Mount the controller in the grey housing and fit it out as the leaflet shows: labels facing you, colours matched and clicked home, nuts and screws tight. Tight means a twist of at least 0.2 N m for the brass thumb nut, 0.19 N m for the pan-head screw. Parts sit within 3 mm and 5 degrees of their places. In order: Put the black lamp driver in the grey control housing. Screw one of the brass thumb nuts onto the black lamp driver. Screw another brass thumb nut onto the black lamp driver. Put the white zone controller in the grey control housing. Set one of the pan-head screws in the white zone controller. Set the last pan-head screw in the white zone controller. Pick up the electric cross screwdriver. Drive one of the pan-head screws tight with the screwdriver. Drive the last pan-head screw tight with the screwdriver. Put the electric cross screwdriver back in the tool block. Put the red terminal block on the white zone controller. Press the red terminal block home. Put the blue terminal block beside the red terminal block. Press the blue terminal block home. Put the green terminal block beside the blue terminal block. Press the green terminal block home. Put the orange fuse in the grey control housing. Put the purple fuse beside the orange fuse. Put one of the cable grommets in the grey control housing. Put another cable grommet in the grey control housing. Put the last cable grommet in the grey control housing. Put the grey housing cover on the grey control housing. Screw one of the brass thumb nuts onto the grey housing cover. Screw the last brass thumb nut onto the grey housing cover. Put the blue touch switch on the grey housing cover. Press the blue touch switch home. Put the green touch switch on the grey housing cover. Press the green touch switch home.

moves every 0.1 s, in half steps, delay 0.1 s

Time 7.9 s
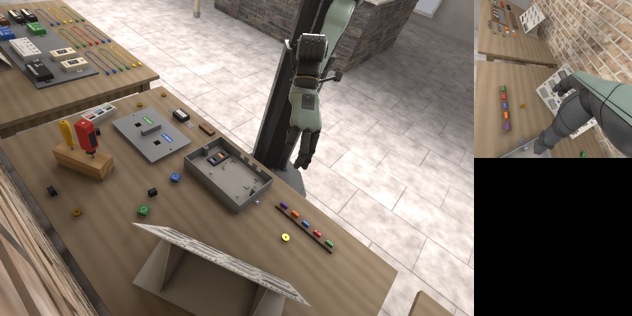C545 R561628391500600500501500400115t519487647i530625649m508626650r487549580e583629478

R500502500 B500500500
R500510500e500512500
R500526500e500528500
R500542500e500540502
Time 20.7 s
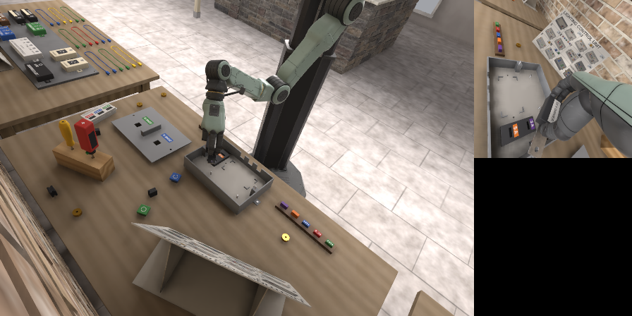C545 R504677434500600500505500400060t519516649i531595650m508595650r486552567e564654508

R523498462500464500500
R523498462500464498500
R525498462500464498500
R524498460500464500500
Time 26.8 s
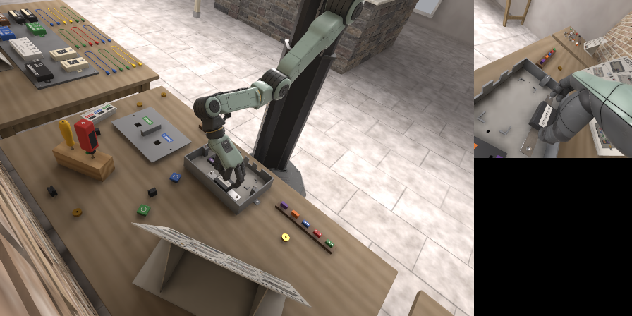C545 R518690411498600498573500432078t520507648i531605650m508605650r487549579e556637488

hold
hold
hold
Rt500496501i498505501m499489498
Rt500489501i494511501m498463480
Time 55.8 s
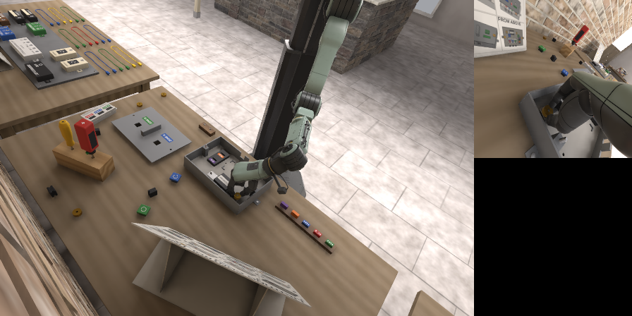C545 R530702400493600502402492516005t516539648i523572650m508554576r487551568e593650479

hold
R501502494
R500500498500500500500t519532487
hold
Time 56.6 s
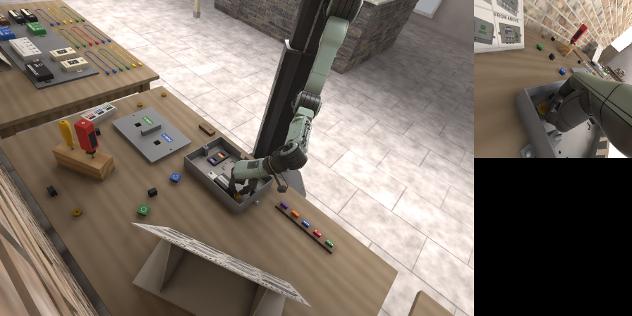C545 R530702402492600504402492517000t518545646i524565648m508554576r487551568e593651481

Ri503479489
R511496483t503508497i503481491
R513496483t503507496i504482491
R513496477498496502500t502497500i503491497m500500502r500499502
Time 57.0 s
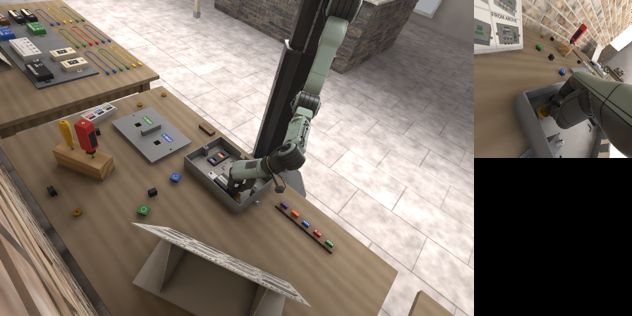C545 R529702402492600503402491518000t519560641i523561647m508554576r487551568e593651480

R515496472496496503500t501480504i500509502m500499509r500497507
R515496472t501469507i499521505m500499507r500498508
R512500479498496500500t502468507i498519503m500499509r500499507
Rt504470507i497514502m499500507r500500506
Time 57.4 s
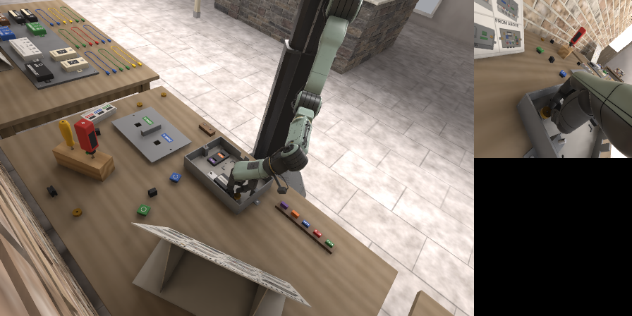C545 R530701400490599502402489517000t511549641i522576651m508553584r487549575e593650479

R505510493t508478505i498504500
R500504498t505491503i499499499m500500502
R502504500500500500500t507495503
R505504495500498502500t507499502
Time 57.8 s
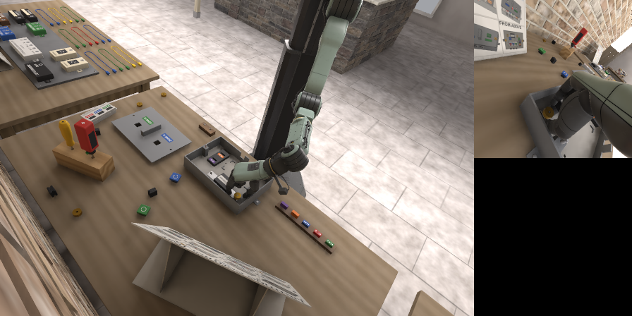C545 R530701399490600501402490516023t517526648i520584651m508552590r487549579e593650479

R505504495500484500500t506501502
R504504497502470498500t505501501
R502502500502466502500t504501501
R502500502499466506500t501502500
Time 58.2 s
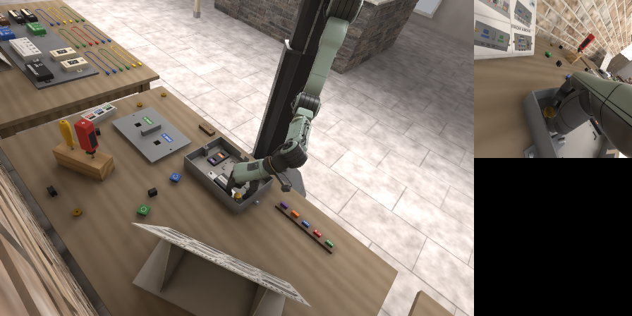C545 R530702398491600500400491501021t523528650i520583651m508552589r487549579e594653483

R502498502499464506500t497503499
R502498500499464504500
R500500502499466504500t495501499
R501502504498466502500
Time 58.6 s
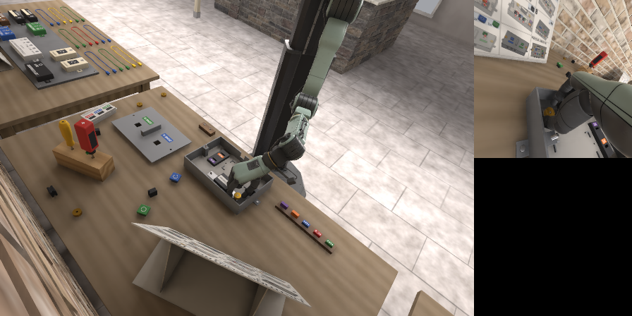C545 R530701398487599497404487475016t523533649i520583651m508552589r487549579e595658491

R501504506498464502500t494498499
R502504508498462502500
R502506508498462502500t492496499i499501500
R499506506498462500500
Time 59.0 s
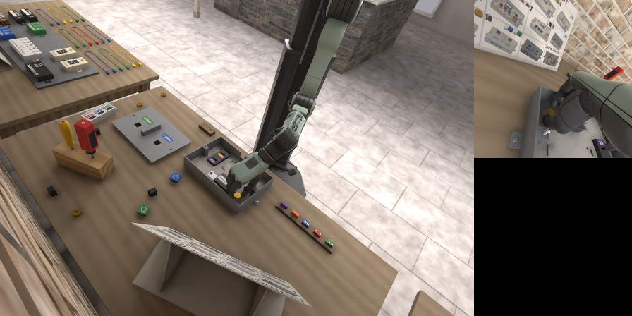C545 R530701398487599493414486450015t522532649i520582651m508552589r487549579e595662498

R498502502498464500500t498498500
R498500500500464500500t502500500
R498500500500464498500
R498500500502466498500t502501500
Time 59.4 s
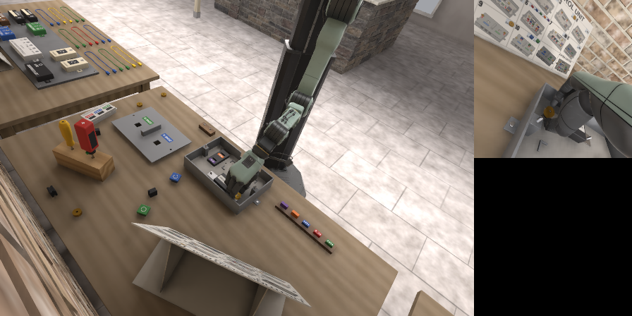C545 R530701398490599490432486428019t517530648i520583651m508552589r487549579e594664503

R500500500502466498500
R498500500503464495500
R498502498505464495500
R498500498505466497500
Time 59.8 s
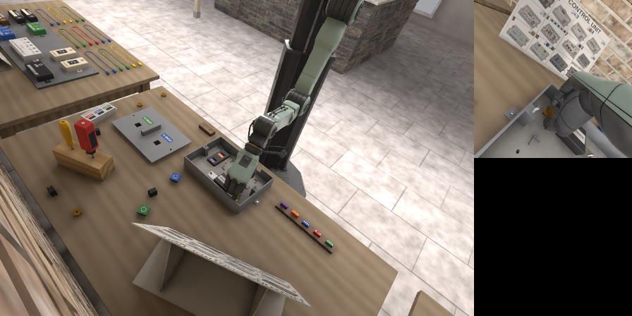C545 R530702398495599490453489412018t519531648i520583651m508552589r487549579e590664504

R498500498504466497500
R500500500504466497500
R500500500504480499500
hold
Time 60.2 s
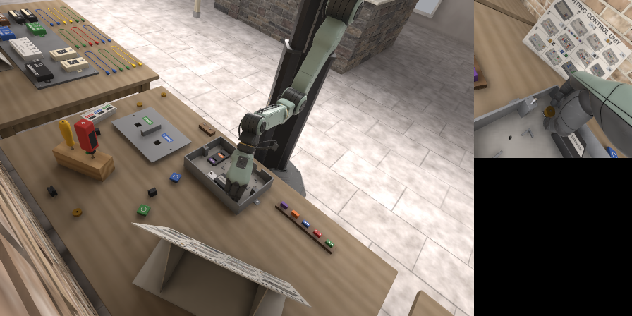C545 R530701398498600493476492403018t519531648i520583651m508552589r487549579e584661502

hold
R500498500
Ri501497500
Rt501503501i501494501
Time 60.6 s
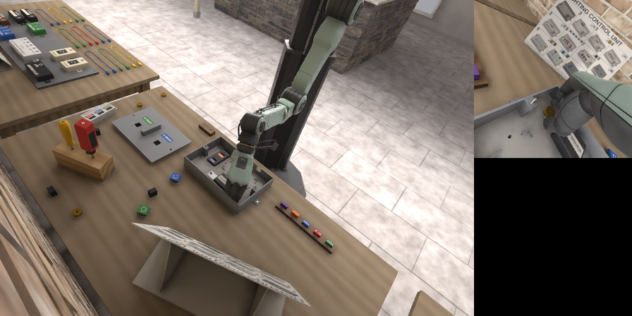C545 R530702398498600493477493403018t519531648i520583651m508552589r487549579e584660501

hold
Rt501504500i501493500
Rt500505500i501492500
Rt500505500i500495500
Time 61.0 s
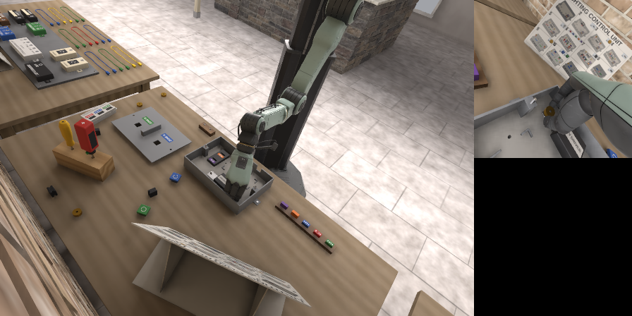C545 R530702398498600493477493403011t519534649i521576652m508552589r487549579e584660501

Rt500505499i501491498
Rt501517495i503479492m500500497r500500497
Rt503528490i506467486m500500496
Rt504532488i507464484r500500496
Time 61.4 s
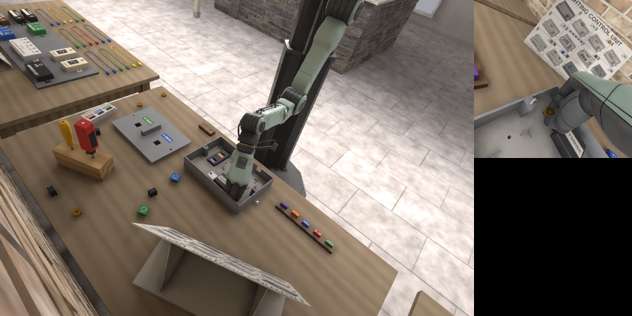C545 R530702398498600493477493403008t519536649i521574651m508552588r487549578e584660501

Ri507465484m500500496r500500497
Rt504531488m500500496r500500497
Rm500500496r500500497
Rm500500496r500500497
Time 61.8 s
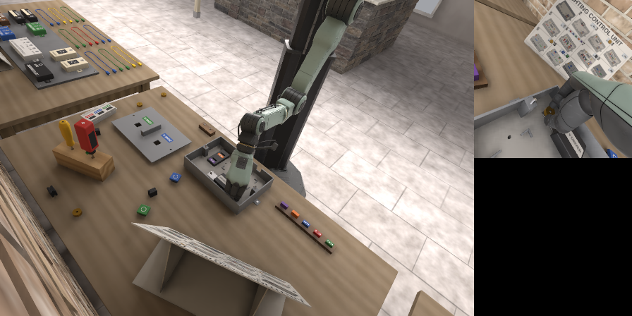C545 R530702398498600493477493403007t519536649i521573651m508553583r487549574e584660501

Rm500500496r500501497
R500500502500502500500
R500500502500514500500m500500497r500501497
R500500502500528500500
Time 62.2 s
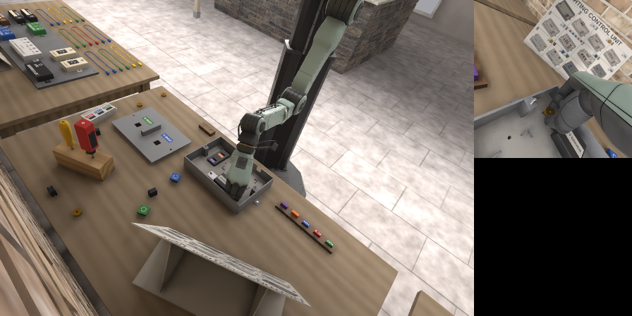C545 R530702398498600493475493403007t519536648i521573651m508553579r487550571e584660501

R500500502500534500500m500501498r500501498
R501500504500536500500
R499498504500538500500t509531488m500501499r500502499
R499498504500538500500
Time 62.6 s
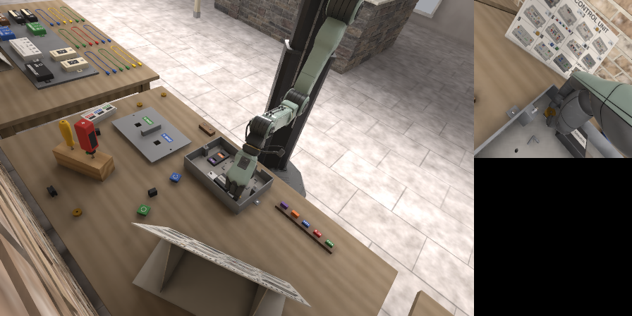C545 R531702398497600494451493413008t513536648i521573651m508554576r487551568e588662502

R499498504500536502500
R499498506500536502500t515531489
R497498507500538502500
R499498506502538500500t518531489
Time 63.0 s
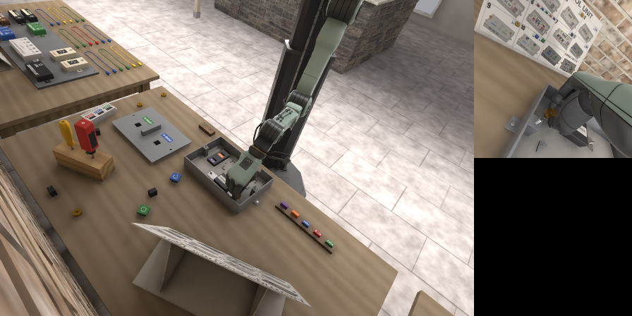C545 R530702398495600494430493429007t511537647i521572651m508554576r487552568e591662501

R506498501500538500500t514531488i506468485
R510498498500538502500
R511498496502536500500
R509498496500536500500
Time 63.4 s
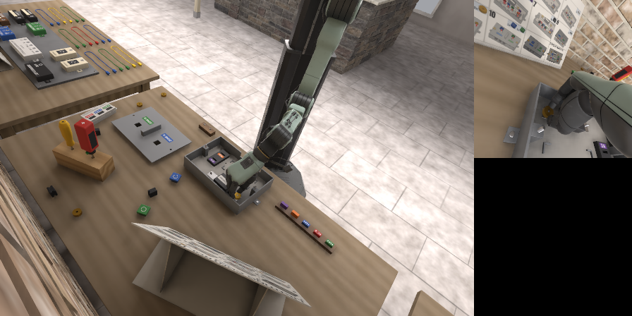C545 R529702399494600496413493451005t512538647i523572651m508554576r487552568e593661498

R509498496500536500500t518529489i505467485
R511498496500536500500
R516496486500536500500t509522492
R515496483500534500500
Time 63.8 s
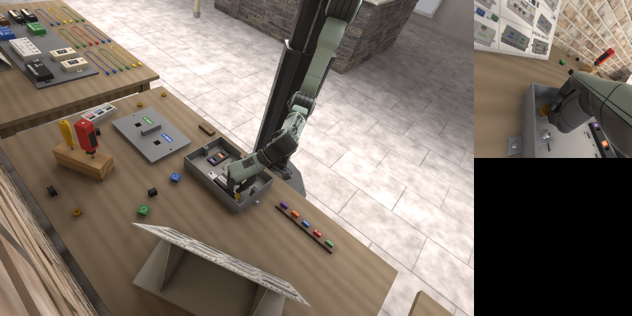C545 R529702401493600498403493477000t514546645i522568649m508554576r487552568e594659493

R514496481500534500500
R515496483498534498500
R502500500500494500500
Rt511509497
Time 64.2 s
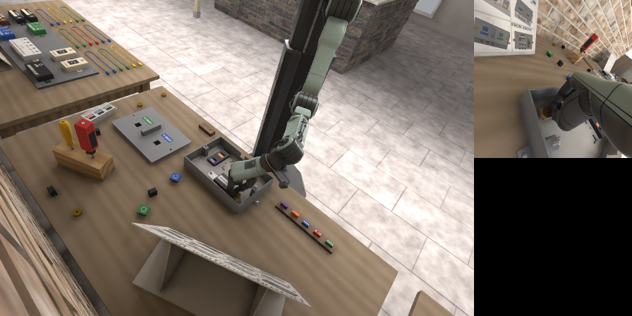C545 R529702400493600500400493500000t512558640i522566649m508554576r487552568e593654485

Rt509509497i506471486
hold
R510502498t509510497i506471486
Ri506470486
R512502498
R515502495t508502500i504481491m500500502r500498502
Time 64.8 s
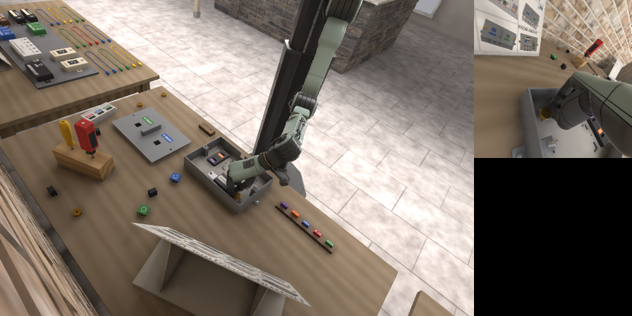C545 R528702401492600500401492492000t513558642i522563649m508554576r487552568e593656488

R519502492500498502500t506486505i500502498m500500505r500497508
R522502489498498502500t504475507i498516501m499499512r500498507
R523500483t504471507i494518500r500497508
R525504482498498500500t505466508i497514501m500499508r500499506
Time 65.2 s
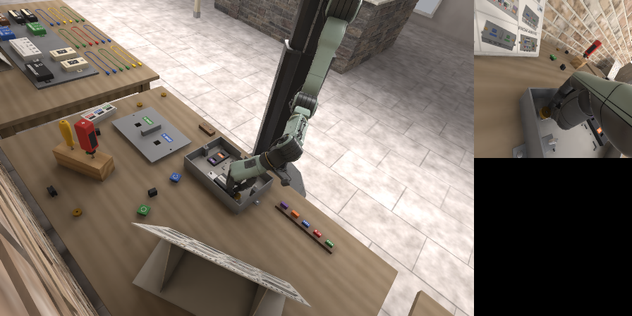C545 R529701400491600500401491492000t513556642i523572650m508553584r487549575e594656488

R521510485498498502500t508467507i498505500m500500503
R511512492t510475503
R502504502t504485501
R505504503500500500500
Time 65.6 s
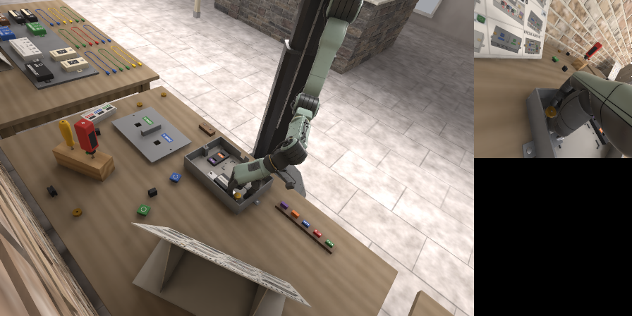C545 R531701398490599499401490491021t521527649i521582650m508552589r487548580e595656487

Rt501492501
Rt498494501
Rt497495500
R508498500t497496500
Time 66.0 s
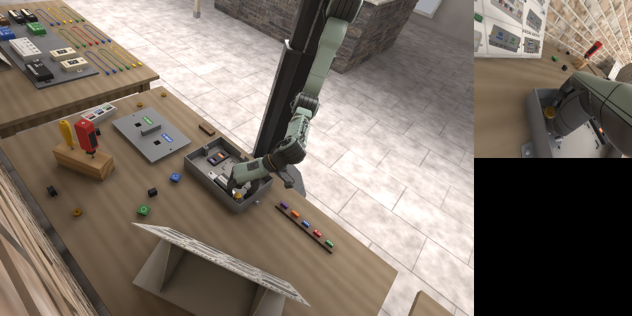C545 R531702398491600499401491492023t523525650i521582650m508552589r487548580e594655487

R508468500t497497500
R513432501500498502500t496497500
R526412505500494502500t496499500
R542414507502488500500t499505499
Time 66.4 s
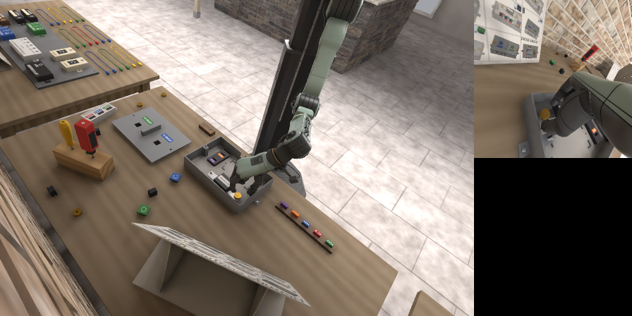C545 R533692398490599499401490490024t520524650i521582650m508552589r487548580e595655486

R570446512502480500500t500507499
R595480515504474499500
R606496517504472499500
R608498516504470499500
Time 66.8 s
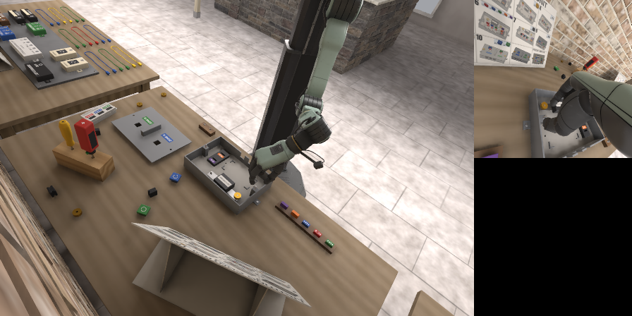C545 R550682401490600499404490475018t519530649i521582650m508553589r487548580e601659490

R608500518504470497500t500501500
R608500518504470497500
R608500516504470497500
R608500516504470497500
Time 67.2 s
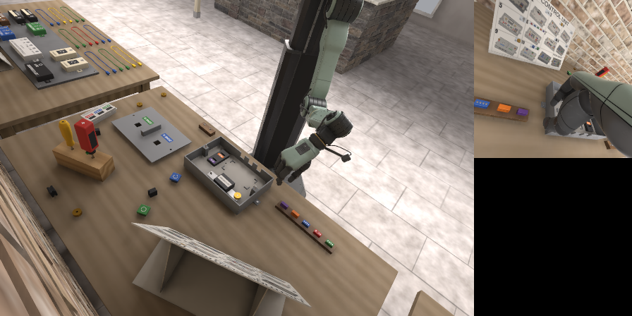C545 R573682404491600499412491453017t519531649i521582650m508553589r487548580e609664499

R608500518504470497500
R608500518504470497500
R608500516504470497500
R608500516504470497500
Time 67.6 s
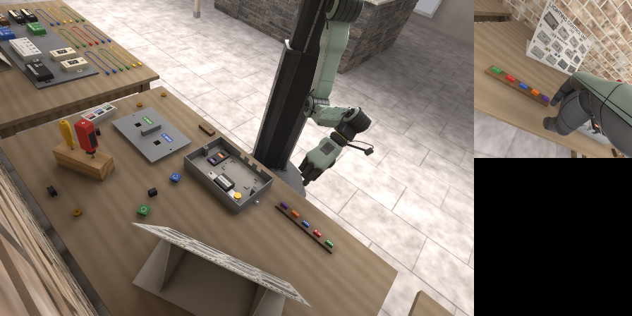C545 R597681408492600499425493435017t519531649i521582650m508553589r487548580e615667507

R608500518503472495500
R608500518503470495500
R608500516504470497500
R608500516504470497500
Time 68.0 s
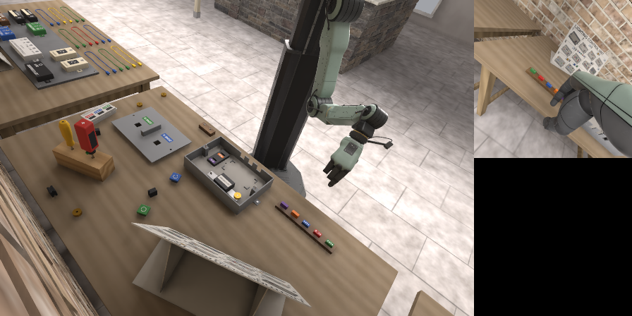C545 R621681412493600499441495420017t519531649i521582650m508553589r487548580e620669511

R608500516504470497500
R608500518502470498500
R608500518501470496500
R608500518503470495500
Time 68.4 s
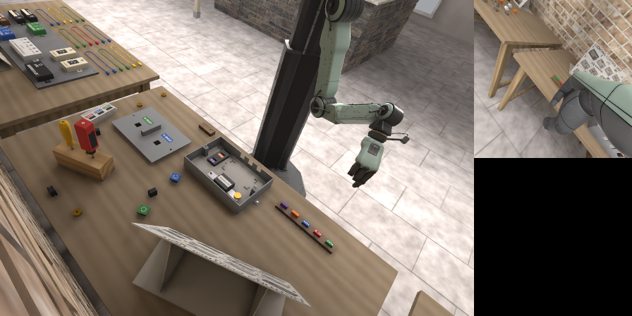C545 R645681415494600499460497408017t519531649i521582650m508553589r487548580e626669513

R608500516504470497500
R608500516502470498500
R608498516501470496500
R606498518501470496500
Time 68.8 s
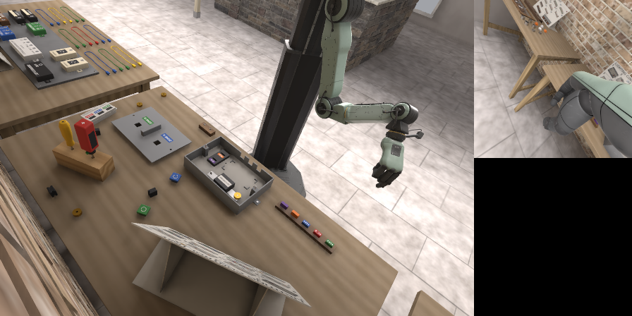C545 R669681419495600500482499402017t519531649i521582650m508553589r487548580e632668512

R606500518502470498500
R608500516501470496500
R608500516501472496500
R606498517501472496500
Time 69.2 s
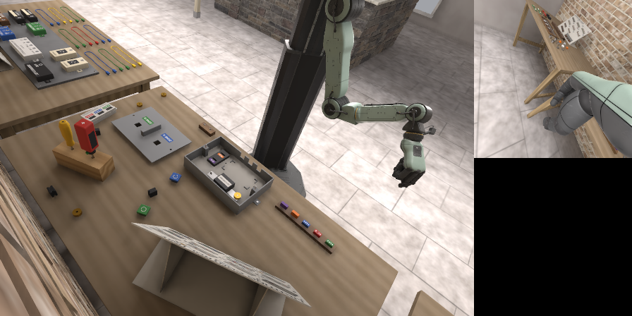C545 R692681422497600500504500400017t519531649i521582650m508553589r487548580e639665511

R606498518502470498500
R606498517502470498500
R608498516501470496500
R608498516499470496500
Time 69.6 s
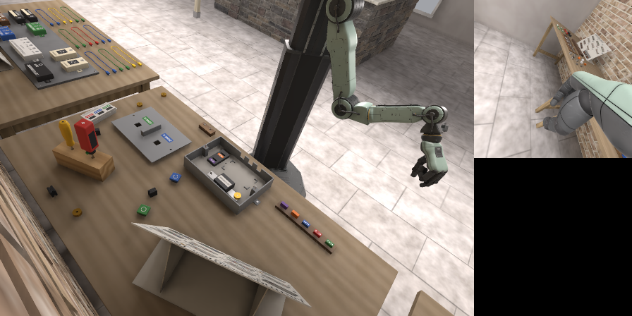C545 R716681426497600500527501404017t519531649i521582650m508553589r487548580e648661508

R604500517499472496500
R597500516501472496500
R584498513501476496500
R563498509499484496500
